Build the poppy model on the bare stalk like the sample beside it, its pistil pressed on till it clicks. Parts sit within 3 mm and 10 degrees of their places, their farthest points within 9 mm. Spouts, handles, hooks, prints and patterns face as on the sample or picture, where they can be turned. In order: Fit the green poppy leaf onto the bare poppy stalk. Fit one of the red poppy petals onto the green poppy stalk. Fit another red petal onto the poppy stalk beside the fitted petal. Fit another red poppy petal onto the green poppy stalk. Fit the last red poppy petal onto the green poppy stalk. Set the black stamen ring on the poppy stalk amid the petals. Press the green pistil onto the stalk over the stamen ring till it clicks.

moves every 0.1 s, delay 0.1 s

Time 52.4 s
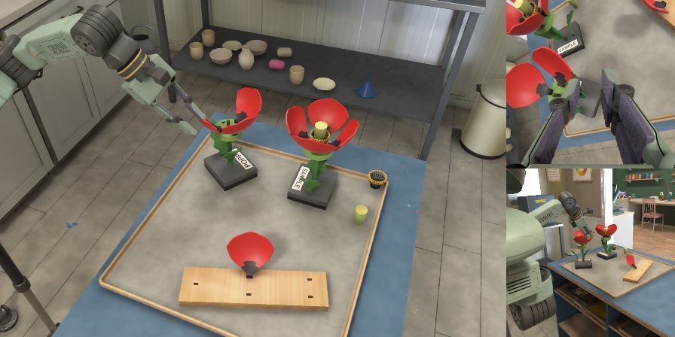C544 R471642433562578495446538425026e365634481

R514519468485487501500e522511492
R514518468485487501500
R514519468486488501500
R513519468486488502500
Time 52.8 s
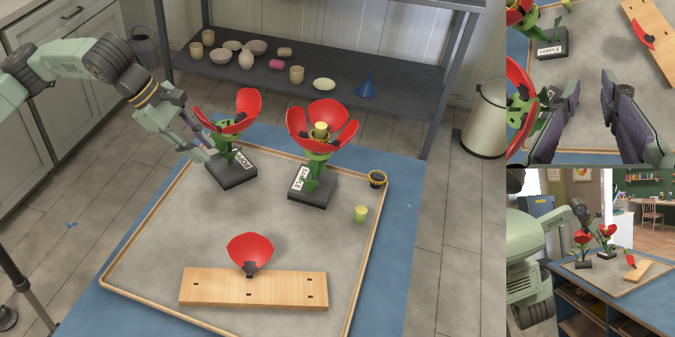C544 R477651418562578489462518409026e376639477

R514519467485487502500
R514518468485487502500
R514518469486487502500
R513518469486488503500
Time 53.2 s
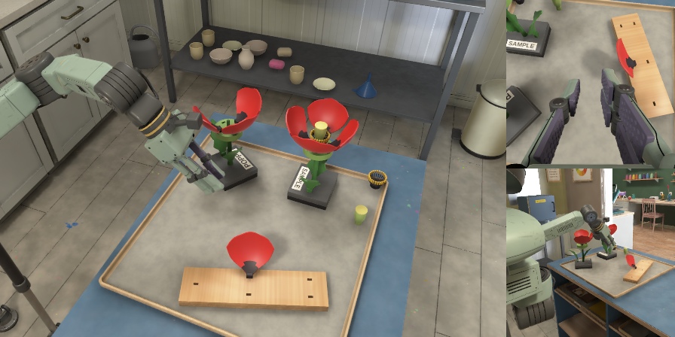C544 R483659405562577485480497402026e384642472

R514519471485490503500
R514519474483493503500
R515520481484495503500
R514519485487497503500
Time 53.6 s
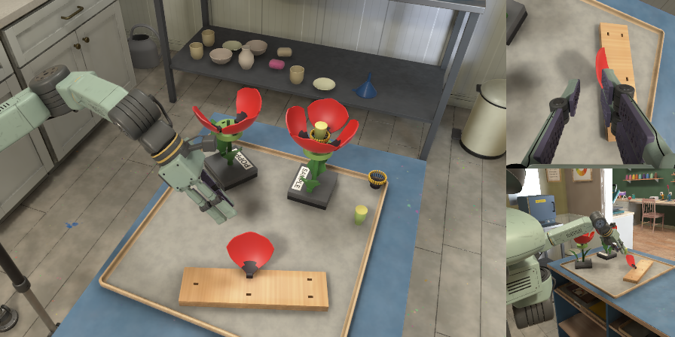C544 R488665394561576478492478403026e390647468

R510512492492499502500
hold
R500500501
hold
